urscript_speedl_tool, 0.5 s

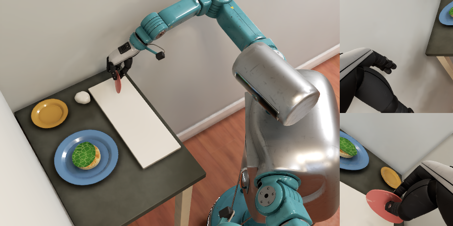R -179 1026 895, -22 97 -9, -91 -23 -35, 0, tips 16 37 123, 17 52 126, 7 44 67. L 3 888 235, 0 100 0, 100 0 -9, 96, tips 15 12 123, 21 -106 124, 4 -106 125. Base. Camera 1156, 0 81 59, 100 0 0

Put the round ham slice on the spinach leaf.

speedl(in_tool([0.156, 0.165, 0.037, -0.06, -0.01, 0.03]), a=5) # right
rq_move(255) # right
set_thumb([0.000, 0.000, 0.000]) # right
set_index([0.000, 0.000, 0.000]) # right
set_middle([0.000, 0.000, 0.000]) # right
speedl(in_tool([0.000, 0.000, 0.000, 0.00, 0.00, 0.00]), a=5) # left
rq_move(0) # left
set_thumb([0.000, 0.000, 0.000]) # left
set_index([0.000, 0.000, 0.000]) # left
set_middle([0.000, 0.000, 0.000]) # left
set_base([0.000, 0.000, 0.000])
